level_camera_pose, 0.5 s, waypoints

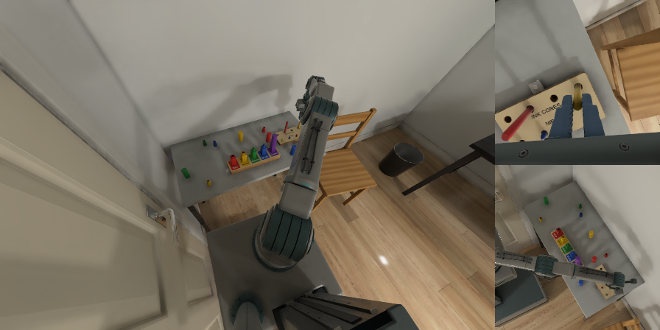R 326 669 809, -1 99 13, 100 0 4, 11. Base. Head -19 55. Camera 775, 0 82 57, 100 0 0
R581667452499599513600500504011 B500500500 E500500

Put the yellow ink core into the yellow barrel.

R578651450500599514600499505009 B500500501
